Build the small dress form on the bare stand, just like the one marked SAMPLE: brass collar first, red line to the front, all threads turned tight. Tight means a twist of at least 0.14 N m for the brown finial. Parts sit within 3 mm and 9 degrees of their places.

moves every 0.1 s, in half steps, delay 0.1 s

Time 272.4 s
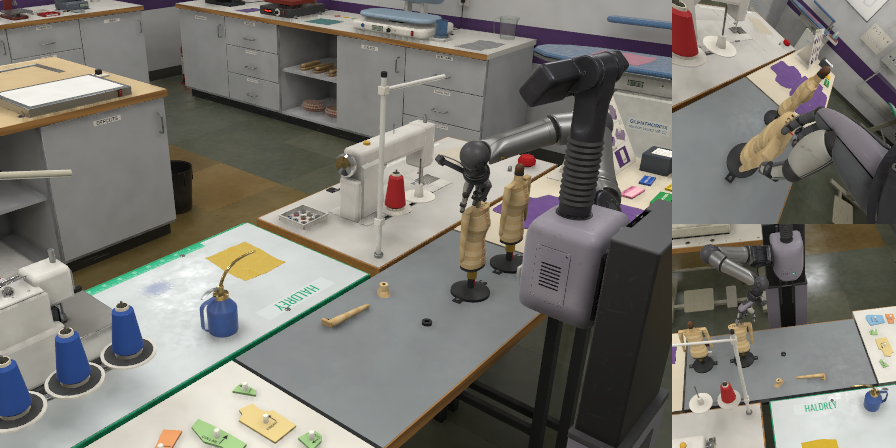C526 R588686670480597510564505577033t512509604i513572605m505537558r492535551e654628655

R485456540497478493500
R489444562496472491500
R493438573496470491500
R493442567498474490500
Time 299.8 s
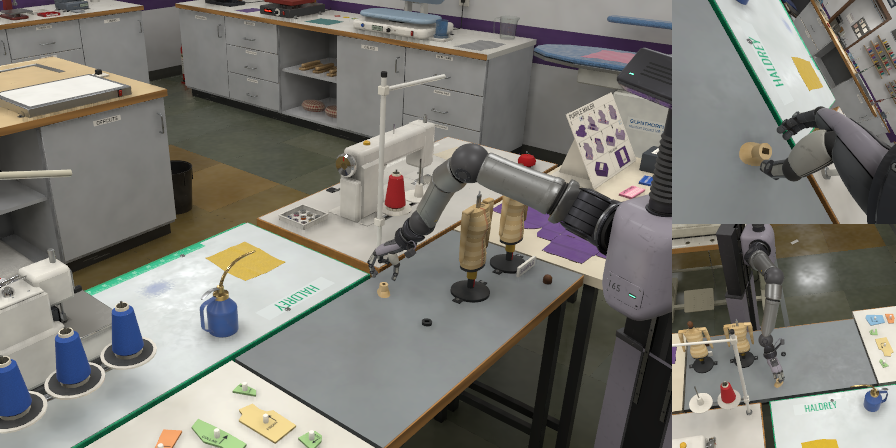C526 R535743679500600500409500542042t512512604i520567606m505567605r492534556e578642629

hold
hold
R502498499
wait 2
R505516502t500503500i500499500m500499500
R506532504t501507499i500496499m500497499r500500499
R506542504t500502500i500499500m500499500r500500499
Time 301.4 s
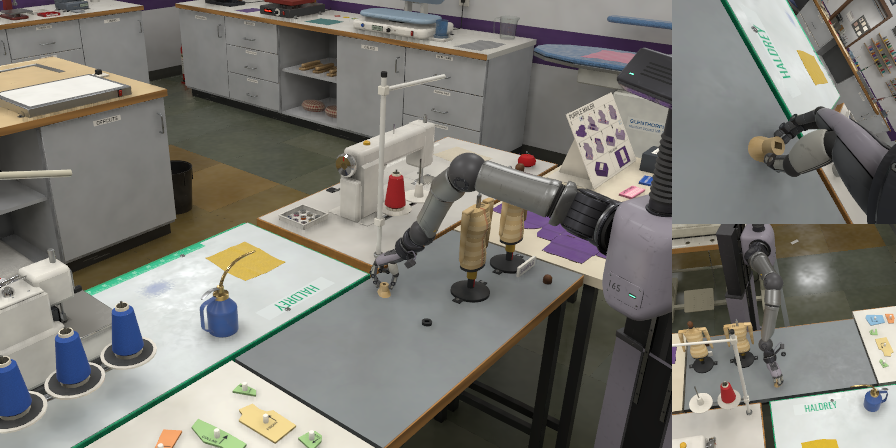C526 R536751679500600500410500543022t513522604i520556606m505557605r492534556e578648631

Rt500499500i500500499m500496500
Ri500501499m500496500
Rt500503499i500497499m500501500
Rt500509498i499494499m500499499r500500499
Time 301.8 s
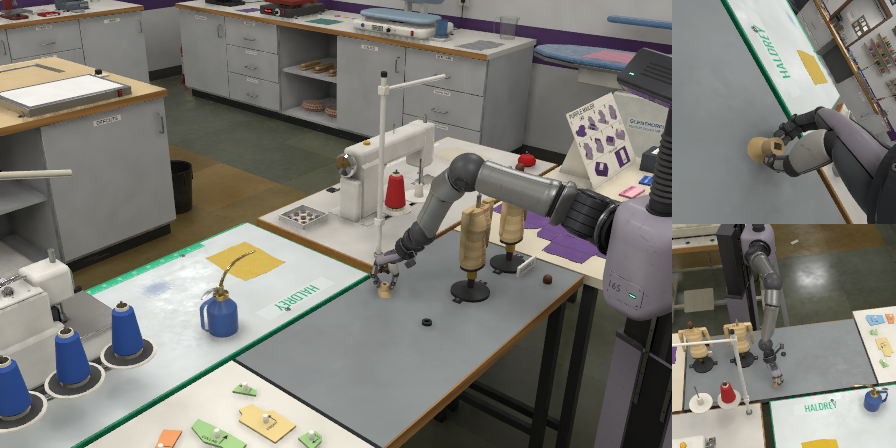C526 R536751679500600500410500543022t513520604i520556605m505554605r492534556e578648631

Rt501510498r500500497
R500496496t501511498i499494499m500496499
R498478488502498499500
R495458474r500500498
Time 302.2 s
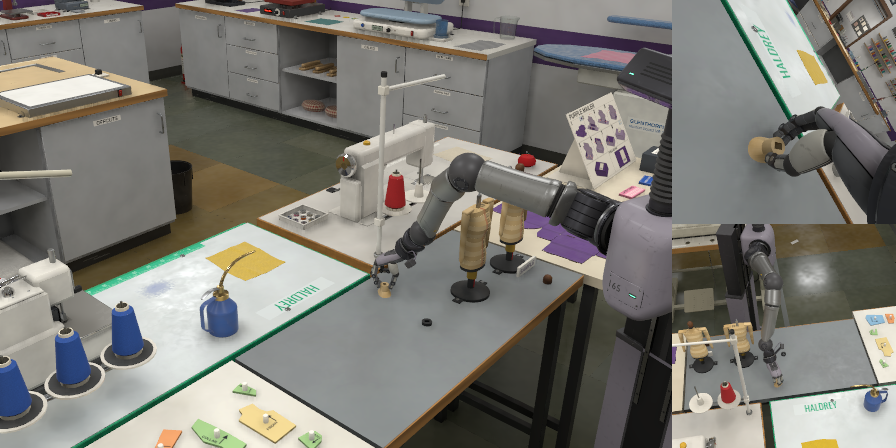C526 R536751679500600500410500543019t512523604i520554605m505555605r492534553e578648631

R489438447502496499500i499493498r500500498
R485426420502494499500m500496498r500500498
R481422398504492499500t502511497r500500498
R478424384504492499500i499493498r500500498
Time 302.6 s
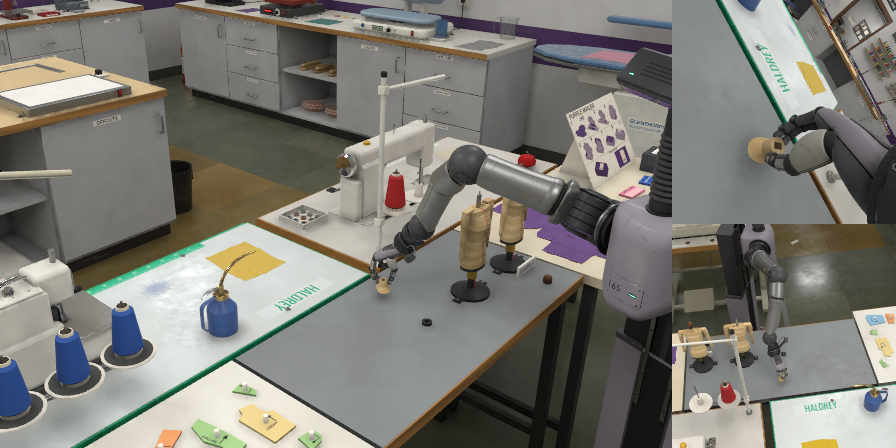C526 R534742671500600501409500541019t512523604i520554605m505554605r492534551e577641624

R478424378504492499500t502513497i499492498m500496499r500500498
R479426375504492499500t502514496m499495498r500501498
R481424375504490499500e527426413
R481422377501490497500i498491497r500501499e538426424
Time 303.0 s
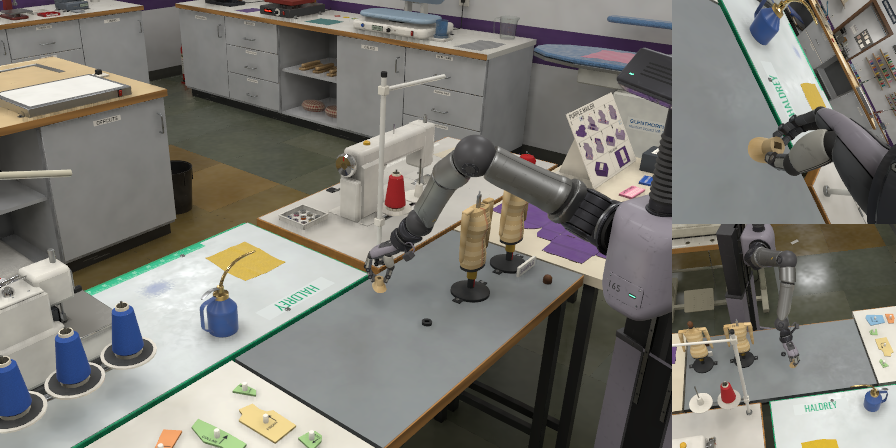C526 R529729650501600504407499536018t513523604i520554606m505554605r492535548e577627604

R484420378501490497500r500501499e546424436
R485418380502488499500e554428444
R486418377502488499500
R488420378502488499500
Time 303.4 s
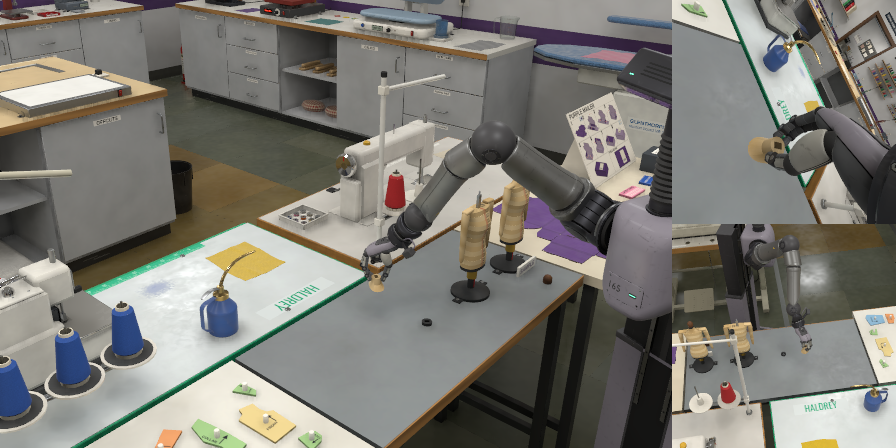C526 R526717631501600504405500530018t513523604i520554605m504554604r492536547e585615594

R488420378502488499500
R488420378502488499500
R490418378502486499500
R490418378502486499500e559452525
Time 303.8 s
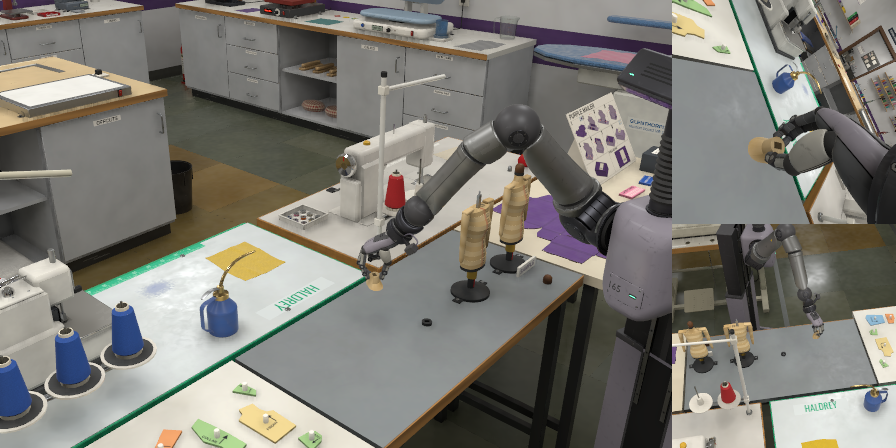C526 R524704612501600506403500524018t513523604i520554605m504554604r492536547e595606591

R493418379500486500500e551460528
R495418378500486500500e543468524
R495418378500484500500t501513496m501496499r500501499e536476523
R495416378500484500500e528482517
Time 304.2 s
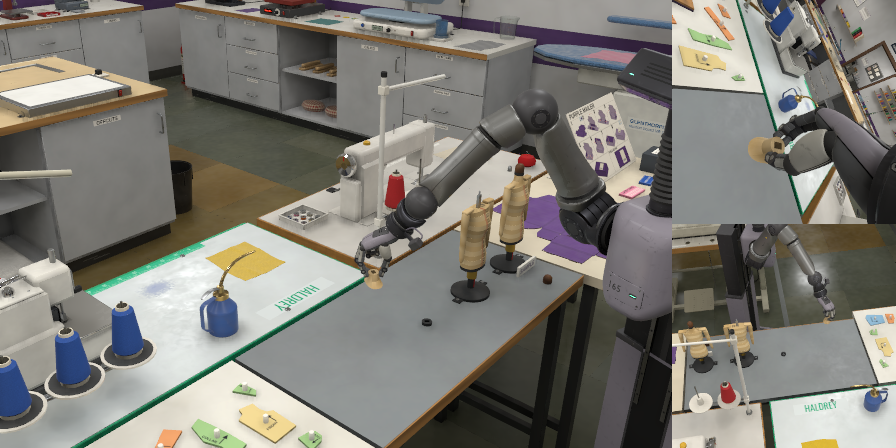C526 R522692593501600506401500516018t513523604i520554605m505554604r492536547e602600594

R497416377500484500500e520488514
R497416377498482501500e514492508
R499418377497482499500e506496500
R497418379497482499500
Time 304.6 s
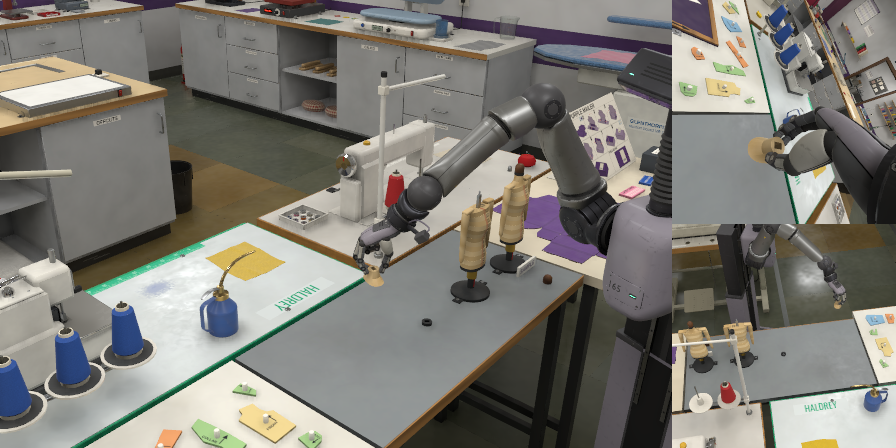C526 R521681577500600506400500509018t512523604i520554605m505554605r492537546e605599596

R498422386497484499500
R499428394498488501500
R499440413498492501500
R499454434
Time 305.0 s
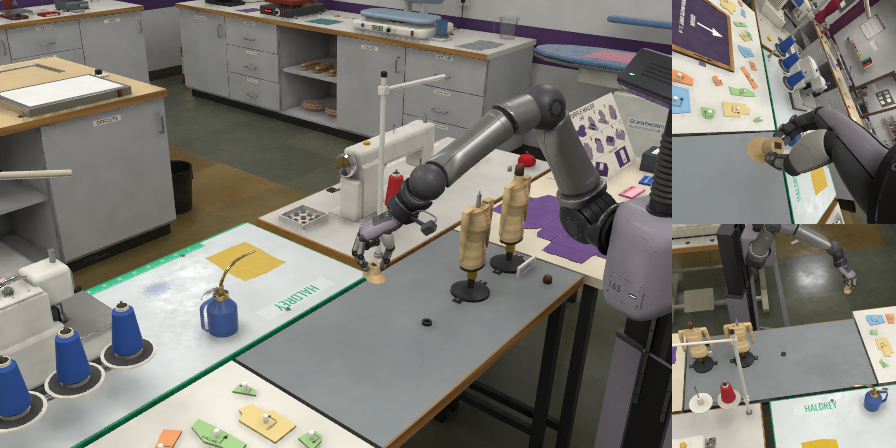C526 R520669559500600505400500500018t512523604i520554605m505554605r492537546e605599594

R500472460
R500484478500498500500
hold
hold
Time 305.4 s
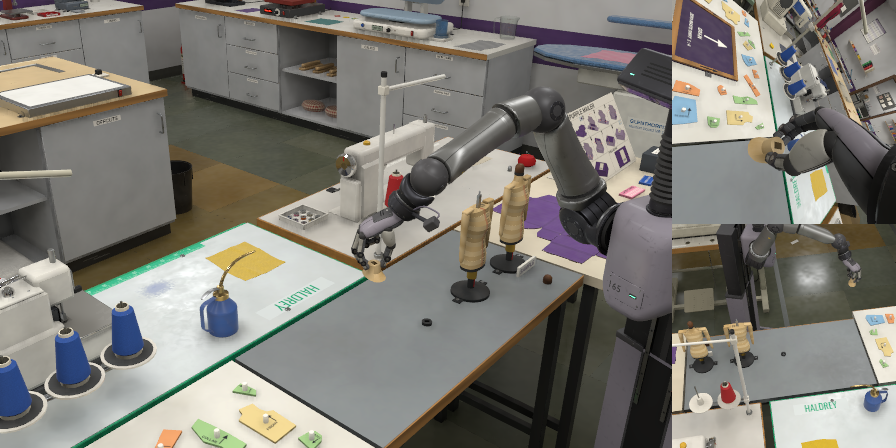C526 R520664553500600505400500499018t512523604i520554605m505554605r492537546e604599592

R502498499
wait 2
B500500496
B500500488
B500500480
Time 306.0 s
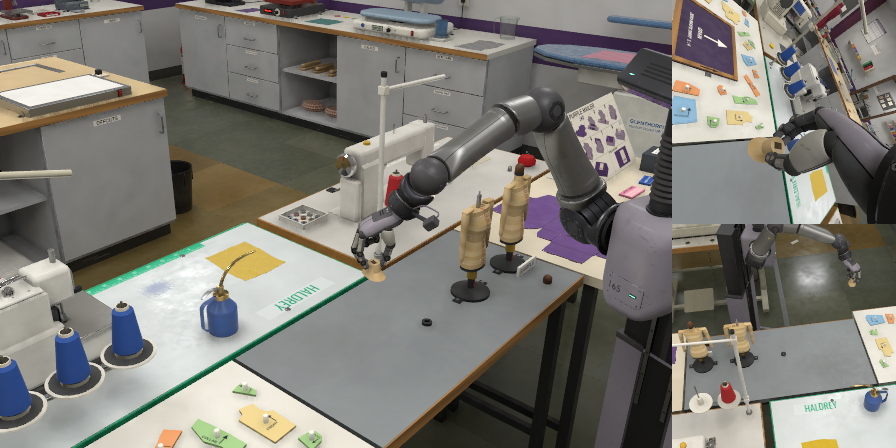C526 R520664555500600505400500500018t512523604i520554605m505554605r492537546e604600593

B499501472
B499501463
R504498499 B499501455
B499500448
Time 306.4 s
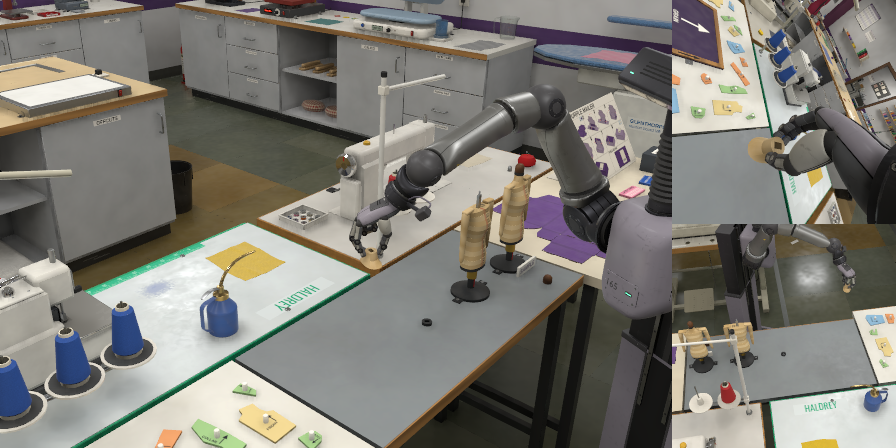C526 R519664571501600505401500511018t512523604i520554605m505554605r492537546e607599600

B499501442
B499501436
B499501431
B499501427
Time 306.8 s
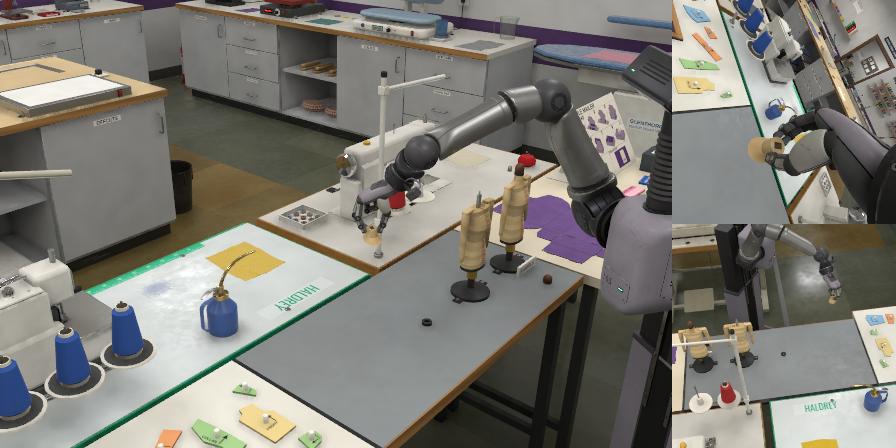C526 R521664595502600505404500526018t512523604i520554605m505554605r492537546e612600609

B498501423
B498501419
B498501417
B499502416
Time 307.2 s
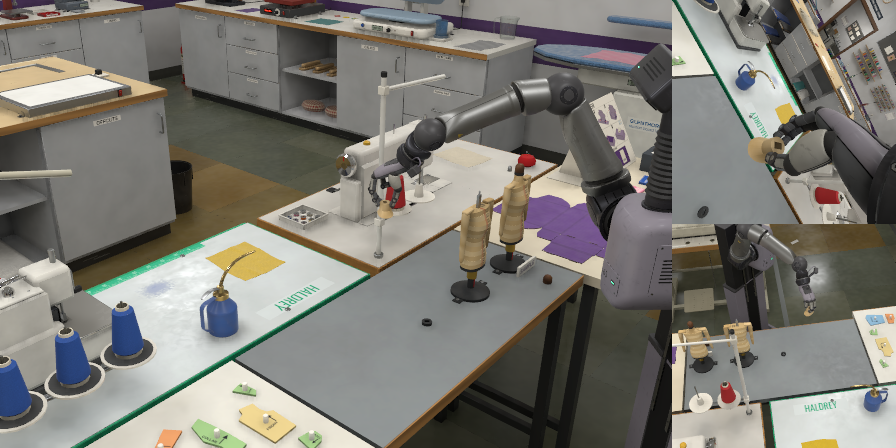C526 R532664630503600504412500548018t512523604i520554605m505554605r492537546e623600622

B499502416
B498501416
B498501418
B498501420
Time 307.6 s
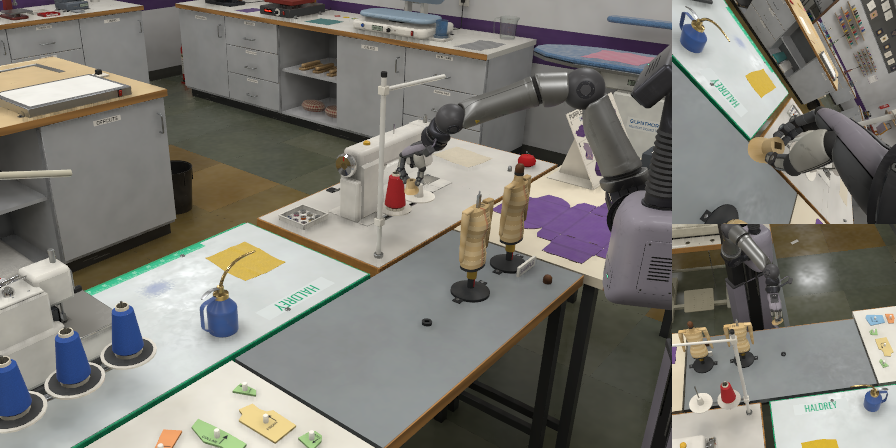C526 R552665663504600504427500568018t512523604i520554605m505554605r492537546e637600632

B499501423
Rt502512497i499490497 B499501427
B499501432
B499501438
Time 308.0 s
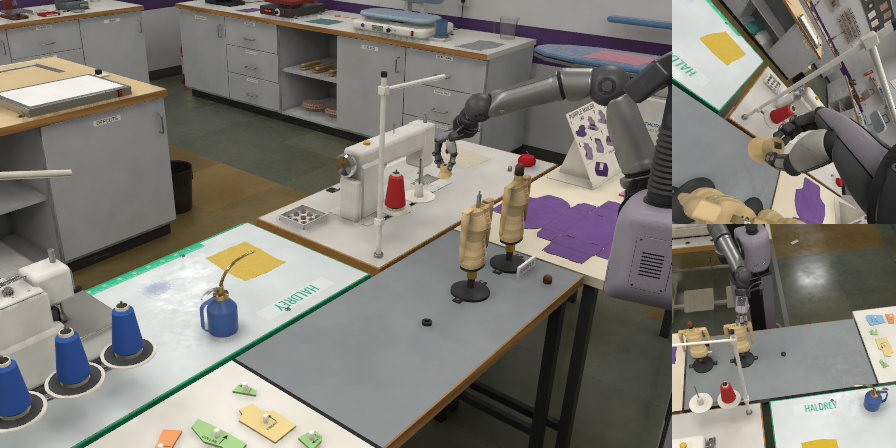C526 R579664690504600503446500584018t513523604i520554605m505554605r492537546e657600640

B499501444
B499501450
B499501458
B499501466
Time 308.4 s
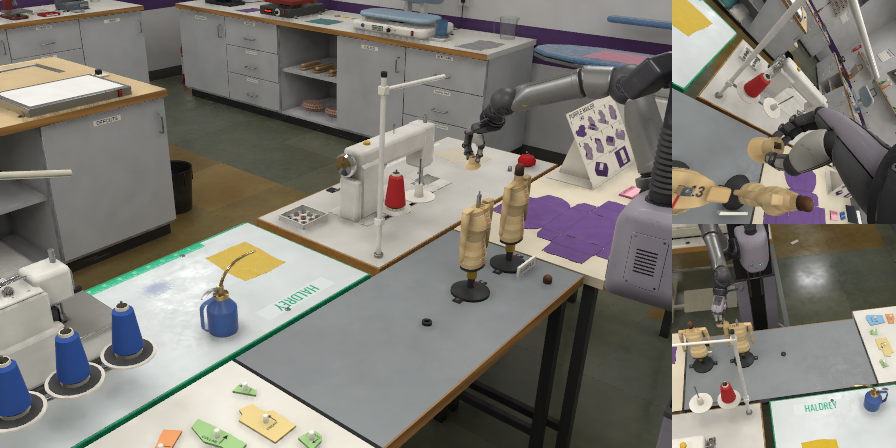C526 R599664703505600502460500591018t513523604i520554605m506554605r492537546e668600641

B499500473
B500500481
B500500490
hold
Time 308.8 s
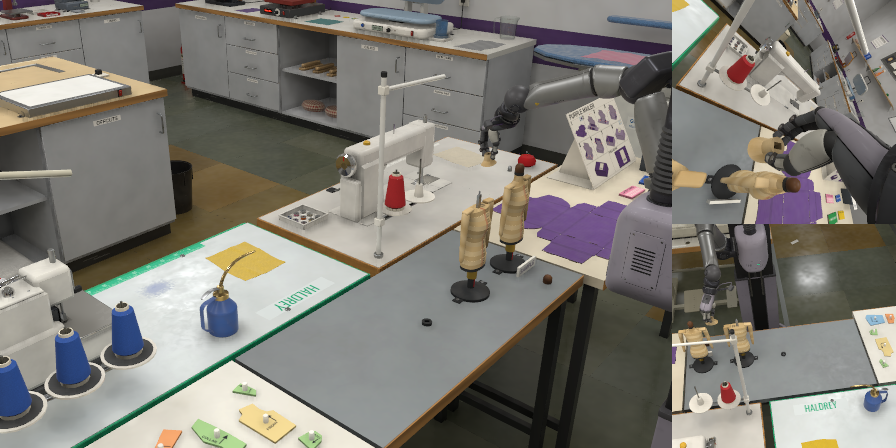C526 R607664707505600502465500594018t513523604i520554605m506554605r492537546e672600642

hold
hold
hold
hold
R492504478
